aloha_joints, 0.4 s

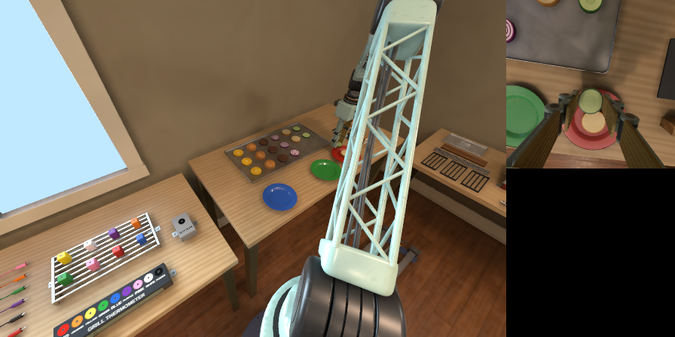R joints 57 54 81 1 45 -57, 540 -767 75, 1 0 -100, 0 -100 0, 47. Torso joints 211. Camera 47 162 765, 59 -41 -69, -57 -82 0
[0.987, 0.935, 1.407, 0.013, 0.792, -0.994, 0.27, 0.211]

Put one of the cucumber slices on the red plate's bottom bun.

[1.007, 0.930, 1.419, 0.000, 0.792, -1.006, 0.26, 0.212]
